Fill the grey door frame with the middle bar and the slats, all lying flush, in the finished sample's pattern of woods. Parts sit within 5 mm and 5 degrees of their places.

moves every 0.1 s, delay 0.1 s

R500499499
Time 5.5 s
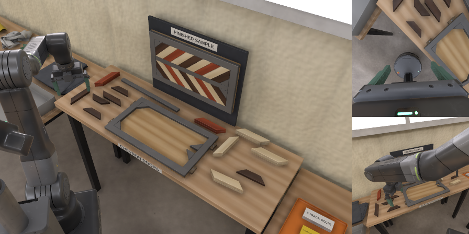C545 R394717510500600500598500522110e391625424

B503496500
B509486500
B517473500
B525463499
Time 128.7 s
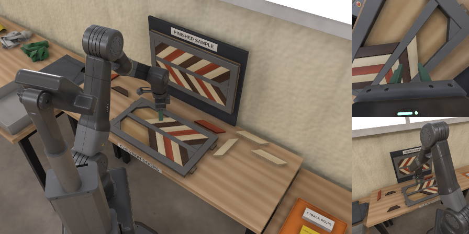C545 R488763519498600501493499600039e448636472

R550498478502511502500
R551499478502511502500
R550499478502510501500
R550499478502510501500
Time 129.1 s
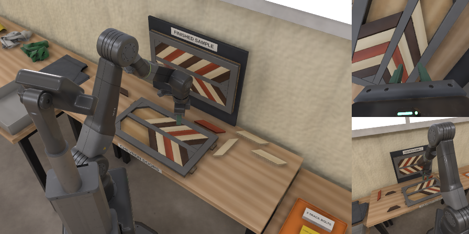C545 R507762512495600505507496600039e458638470

R550499479502511502500
R551500479502511502500
R550500479502511501500
R550499479502510501500
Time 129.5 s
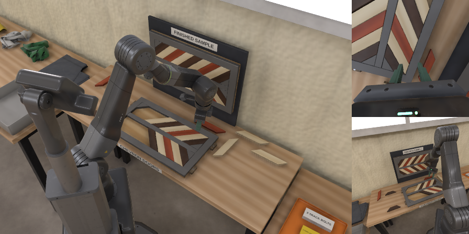C545 R530762503493599509523493597039e471643466

R550499479502510501500
R551499480502511501500
R552499482503511501500
R553499489503512501500
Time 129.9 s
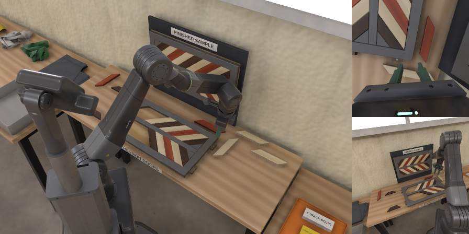C545 R552762494492599513539491592039e485650462

R553500499503512500500
R547500512503511500500
R538501521502510500500
R528505522502507500500
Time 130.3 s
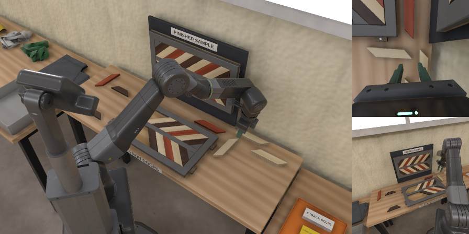C545 R575762494493598519554488583039e498662462

R519510518502505500500
R510511510
R503510504
R500507500
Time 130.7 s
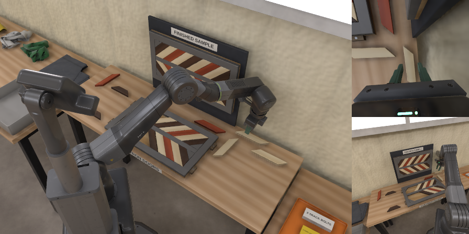C545 R584766501494598521561487578039e504673466

R499504500
R499501500500501500500
R499500500
hold
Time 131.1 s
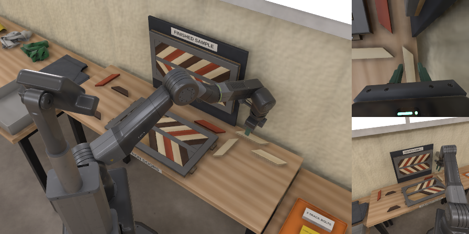C545 R585768502494598521561486578039e505674466

hold
R499500499499500498500
R499502499498500497500
R499506500497500496500
